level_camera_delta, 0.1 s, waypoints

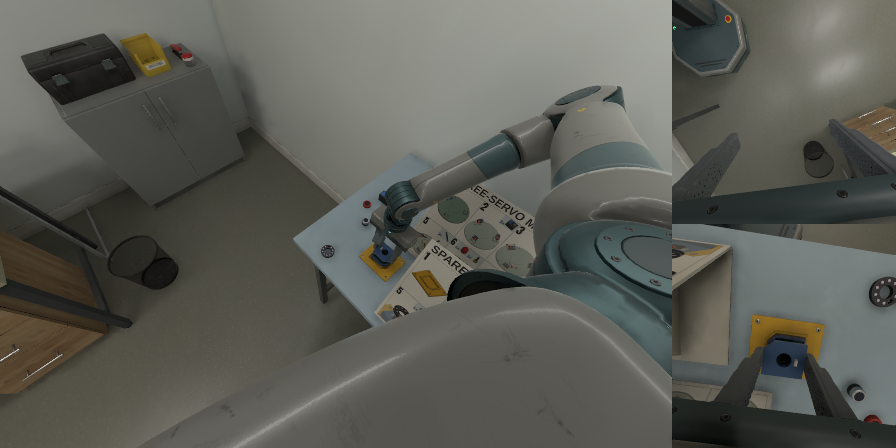R 155 719 357, 0 100 0, -67 0 74, 57. L -654 348 77, 0 100 0, -90 0 -43, 128. Base. Head -25 57. Camera 781, 0 84 54, 100 0 0

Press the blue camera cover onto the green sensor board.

R498506500500500500490 L500500500500500500500 B500500500 E505499
